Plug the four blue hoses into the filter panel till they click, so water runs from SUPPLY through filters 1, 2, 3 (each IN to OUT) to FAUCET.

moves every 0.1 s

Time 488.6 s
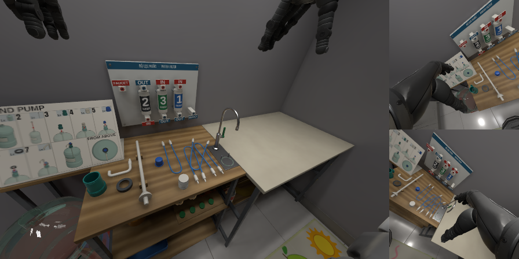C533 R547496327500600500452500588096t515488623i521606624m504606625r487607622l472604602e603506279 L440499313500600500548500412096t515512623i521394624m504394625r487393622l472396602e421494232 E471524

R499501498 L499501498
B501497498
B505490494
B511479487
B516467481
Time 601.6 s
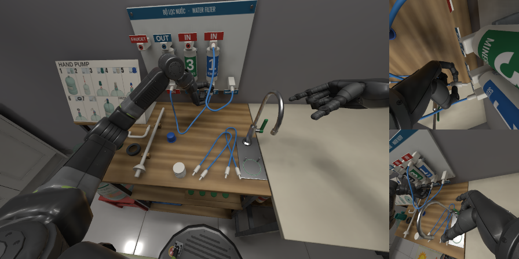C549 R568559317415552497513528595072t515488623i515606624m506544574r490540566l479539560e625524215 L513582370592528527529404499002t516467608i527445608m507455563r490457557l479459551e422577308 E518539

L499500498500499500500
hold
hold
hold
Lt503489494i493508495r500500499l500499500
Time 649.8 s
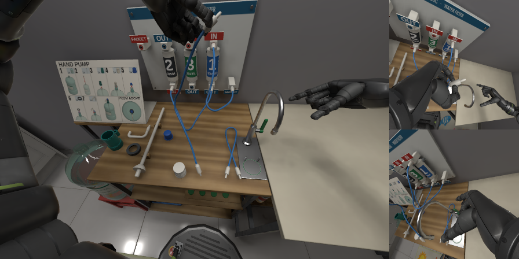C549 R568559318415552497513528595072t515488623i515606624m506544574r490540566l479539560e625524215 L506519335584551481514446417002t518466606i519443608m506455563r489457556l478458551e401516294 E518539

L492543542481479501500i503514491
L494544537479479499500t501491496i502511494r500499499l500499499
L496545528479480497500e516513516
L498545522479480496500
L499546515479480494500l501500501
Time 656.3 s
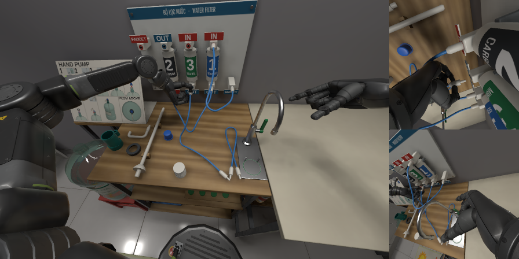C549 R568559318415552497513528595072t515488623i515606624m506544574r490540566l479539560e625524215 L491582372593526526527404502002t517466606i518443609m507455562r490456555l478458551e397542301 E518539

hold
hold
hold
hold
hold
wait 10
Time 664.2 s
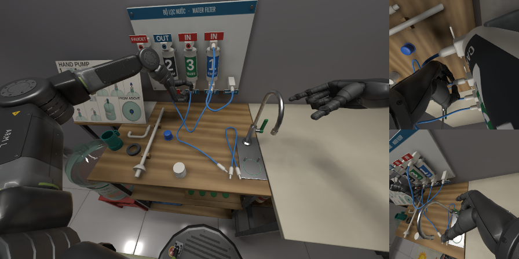C549 R568559317415552497513528595072t515488623i515606624m506544574r490540566l479539560e625524215 L491582375593530519528405513001t517465606i518441608m507456574r490460566l479461560e402542304 E518539

Li500501500
Lt501498498i501505497m500500499r500500499l500500499
Lt502489494i503513493m500500497r500500497l500500497
Lt503482489i504519488
Lt503480488i503520487m500500497r500500497l501500497
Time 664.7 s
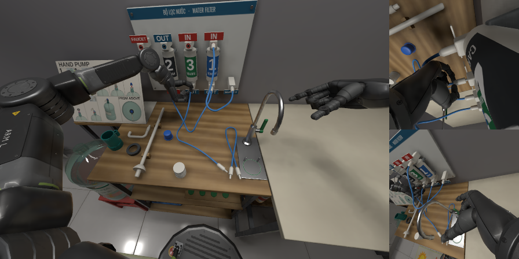C549 R568559318415552497513528595072t515488623i515606624m506544574r490540566l479539560e625524215 L492583374593530519528405513000t517463605i521445607m507456572r490460564l479461557e402542304 E518539

Lt503479486i502520486m500500497r500500497
Lm500500497r500500497l501499498
Lm500500497r500500497l500500498
L499500500t504479486m500500497r500500497l500500498
L499500503500499500500i504520486m500500497l500500498
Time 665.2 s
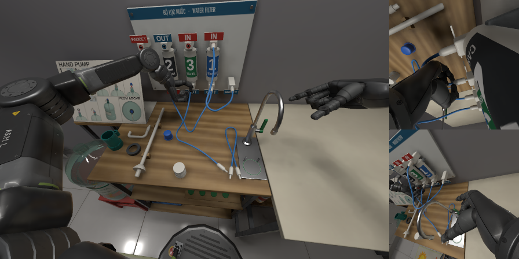C549 R568559318415552497513528595072t515488623i515606624m506544574r490540566l479539560e625524215 L492582374593530519528405513000t517462605i519445607m507456567r491460559l479460554e402542304 E518539

L499499506501499500500
L499498509501498499500m500499497r499499498l500499498
L499497512502498499500
L499497513
L498497514i505521486r500498499l500499499
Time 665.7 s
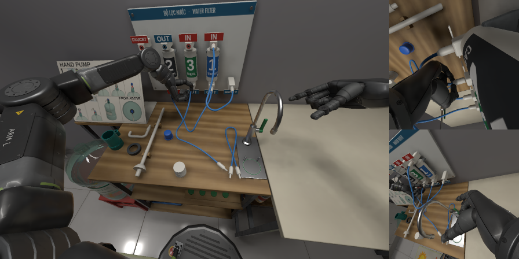C549 R568559318415552497513528595072t515488623i515606624m506544574r490540566l479539560e625524217 L492582377593530521527405513000t516462605i519445607m507455563r490460557l479459551e404542306 E518539

L498496512
hold
L498496511502499499500
hold
L498496510
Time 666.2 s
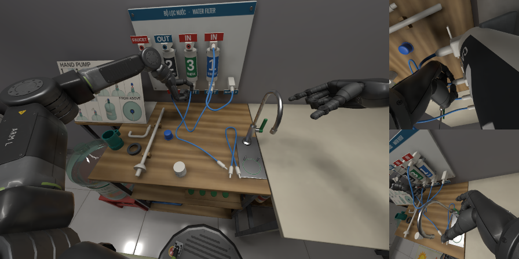C549 R568559318415552497513528595072t515488623i515606624m506544574r490540566l479539560e625524217 L492582378593529521527405513000t515461605i519444607m507455563r490458556l478458551e404543307 E518539

hold
hold
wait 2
L498497507501500500500t506480487i505521486r500499500
L497499503500501500500t505489495i503512493m500501503r500501502l501501502
L497500500t503503500i500497499m500502507r500502506l501502506
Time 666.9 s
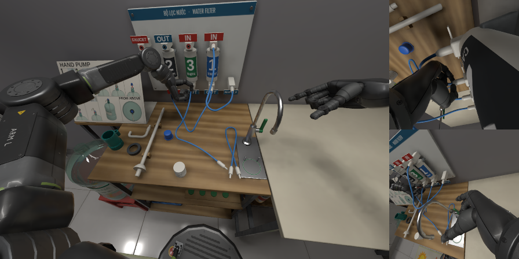C549 R568559318415552497513528595072t515488623i515606624m506544574r490540566l479539560e625524217 L492582377593530521527405514000t515462605i519444607m507456565r490458557l479459552e404542306 E518539

L497501498500502501500t502510500i499489500m500500507r500502508l501503506
L498501497t502512502i498488501m500500505r500501507l500501506
L498500495t502511502i499491501
L496496490t501505501i500497500m499500504l500500502
L492494485t500501500
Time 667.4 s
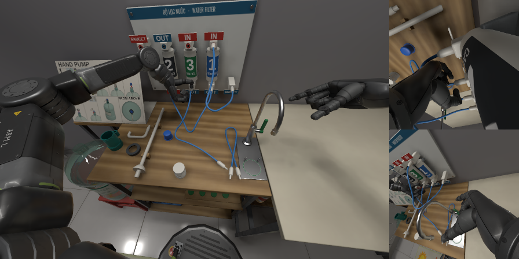C549 R568559317415552496513528595072t515488623i515606624m506544574r490540566l479539560e625524215 L491582375593531519528405513016t518475607i517432607m506457573r490460566l479461559e403542304 E518539

L487491476t500499499i500501500m500500502
L485488467500500501500
L487484455502502503500t500499500e482494487
L492484446504505504500e483491486
L500488447509513506500
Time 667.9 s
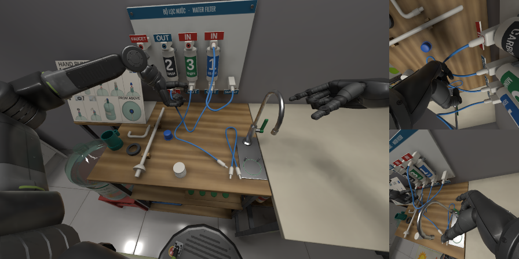C549 R568559317415552496513528595072t515488623i515606624m506544574r490540566l479539560e626524215 L486576357593533517532406509014t518474607i517432608m506457574r490460566l479461559e391539296 E518539

L506493453514521508500
L511500463518526509500
L513503467519528509500
L514506471518528508500
L515507473518528508500
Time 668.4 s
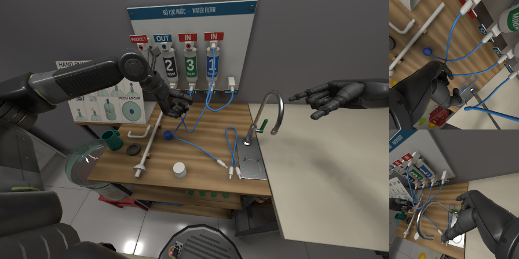C549 R568559318415552496513528595072t515488623i515606624m506544574r490540566l479539560e625524216 L491577340589545490540414468014t518474607i517432608m506457574r490460566l479461559e389538294 E518539

L516510476518527507500
L517511477519527507500e516498513
L517513478519527507500e519497514
L517513478518527507500e519496514
L516514479518527507500
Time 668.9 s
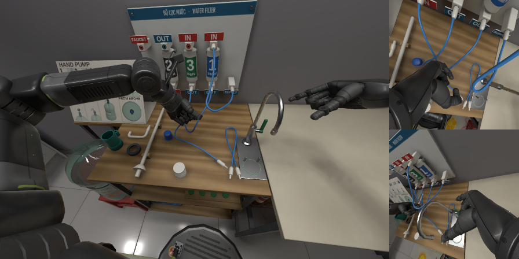C549 R568559318415552497513528595072t515488623i515606624m506544574r490540566l479539560e625524216 L499582329573561470526434429014t518474607i517432608m506457574r490460566l479461559e393537297 E518539

L516515480518527507500
L516516480519527506500
L517517479519527506500
L516517479519527506500
L516518479519527506500
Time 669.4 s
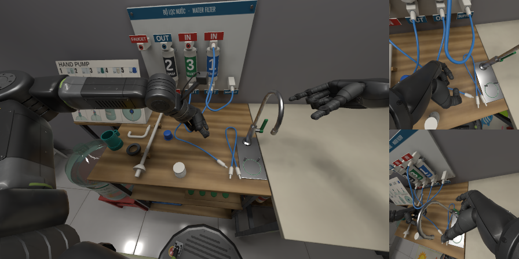C549 R568559318415552497513528595072t515488623i515606624m506544574r490540566l479539560e625524215 L506590320550578463495461408014t518474607i517432608m506457574r490460566l479461559e399537301 E518539

L515518479519527506500e522501513
L514519479519527506500
L514520478519527506500
L513523478519526506500
L513523479518525505500
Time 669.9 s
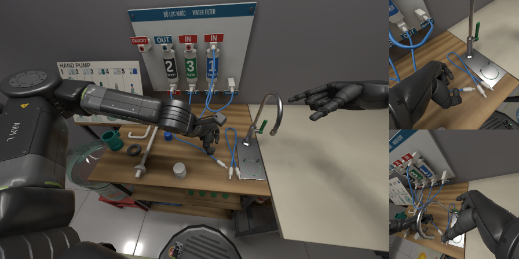C549 R568560318415552497513528595072t515488623i515606624m506544574r490540566l479539560e625524216 L512601312527592473457487411014t518474607i517432608m506457574r490460566l479461559e408538307 E518539

L512523481517524505500
L510523484515521504500e523508510
L508523486512516503500
L506523490508509502500
L504521491
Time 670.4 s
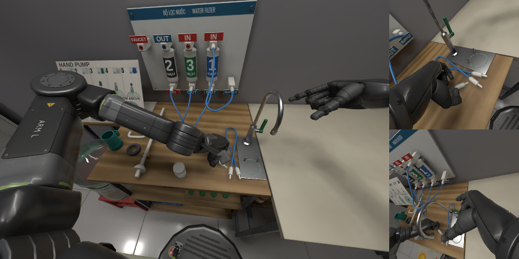C549 R568559318415552497513528595072t515488623i515606624m506544574r490540566l479539560e625524216 L516611306516598486435500424014t518474607i517432608m506457574r490460566l479461559e416541311 E518539

L502514494
hold
hold
L499501498
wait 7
L499507501501499501500
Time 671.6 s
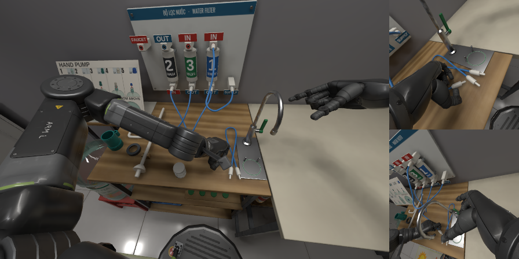C549 R568559318415552497513528595072t515488623i515606624m506544574r490540566l479539560e625524216 L516613305516598486435500424014t518474607i517432608m506457574r490460566l479461559e418544311 E518539

L499513503501497502500
L499518503
L499517501
L499513499
L499509498
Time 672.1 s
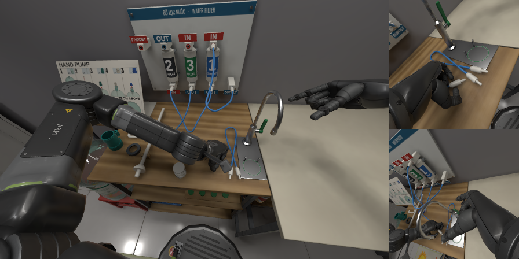C549 R568559318415552497513528595072t515488623i515606624m506544574r490540566l479539560e625524215 L516620307515598487437499422014t518474607i517432608m506457574r490460566l479461559e419548312 E518539

hold
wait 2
Lt500498500i500503500
Lt500495500i500505500
hold
Li501505500
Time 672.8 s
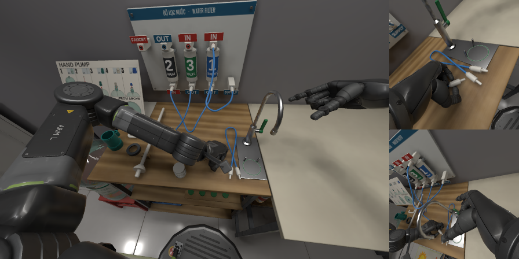C549 R568559318415552497513528595072t515488623i515606624m506544574r490540566l479539560e625524216 L516620307515598488437499422008t518470607i518437608m506457574r490460566l479461559e420549312 E518539

Lt500498500i501505500
Lt500498500i501505500
Lt500497500i500505500
Lt500500499i500502499
Lt501496497i501505497m500500498r500499498l500500498
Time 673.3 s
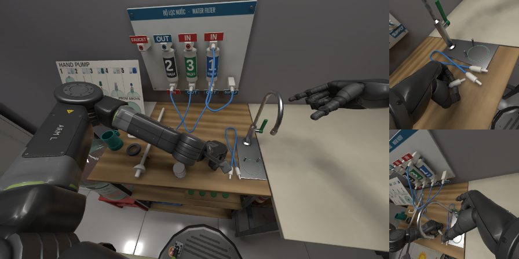C549 R568559318415552497513528595072t515488623i515606624m506544574r490540566l479539560e625524216 L516620307515598488437500422004t517468607i518442608m506457574r490460566l479461559e420549312 E518539

Lt501491494i502508494m500500497r500500497
Lt501490495i502509495m500500497r500500497l501500497
Lt501490496i502510495m500500497r500500497
Lm500500497r500500497l501499497
Lm500500497r500500497
